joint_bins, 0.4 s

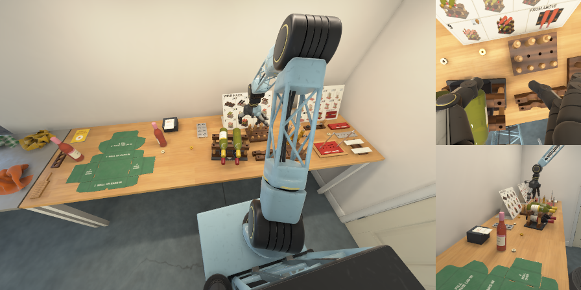R joints 21 36 4 103 -9 33 99, 728 -221 201, 13 -8 -99, -32 -95 4, 96, tips 0 -66 176, 30 123 158, 0 53 178, -30 124 157. Torso joints 577. Base. Camera 14 185 922, 61 -14 -78, -23 -97 0

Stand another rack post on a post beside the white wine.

132 162 124 78 131 171 120 110 128 135 128 128 128 128 128 117 128 128 128 128 128 128 128 128
